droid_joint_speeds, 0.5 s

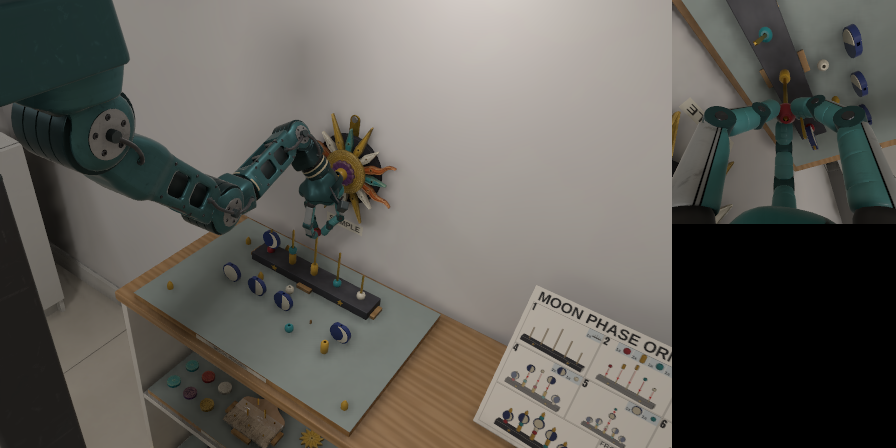R joints -3 38 64 -35 -82 -120, 615 -38 179, 0 0 -100, -52 86 0, 14, tips 0 -14 152, 14 8 152, -13 8 151. Torso joints 824. Base. Camera -302 -552 952, 72 37 -58, 50 -86 8

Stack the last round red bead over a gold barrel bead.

[0.00, 0.06, -0.68, -0.11, 0.50, 0.38, 1.00, 0.000, -0.009, 0.005, 0.014, 0.007, 0.009, -0.013, 0.006, 0.008, 0.000, 0.000, 0.000, 0.000]
